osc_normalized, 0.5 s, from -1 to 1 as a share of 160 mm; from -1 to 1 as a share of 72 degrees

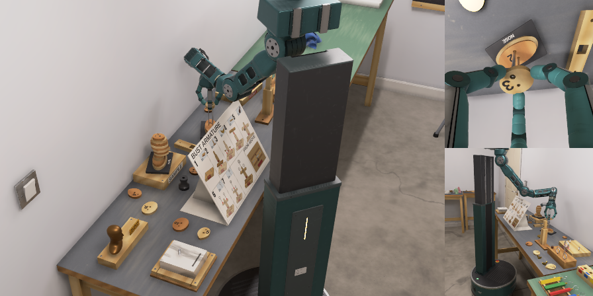R 551 91 145, -1 0 -100, -17 99 1, 39, tips 0 -28 151, 23 13 152, -24 14 151. Base. Camera -1410 767 1409, 76 -28 -58, -35 -94 0

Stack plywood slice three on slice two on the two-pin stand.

[0.000, 0.001, -0.412, 0.000, 0.000, 0.000, 0.68, 0.000, 0.000, 0.000, 0.001, 0.000, 0.001, 0.000, 0.000, 0.000, 0.000, 0.000, 0.000]
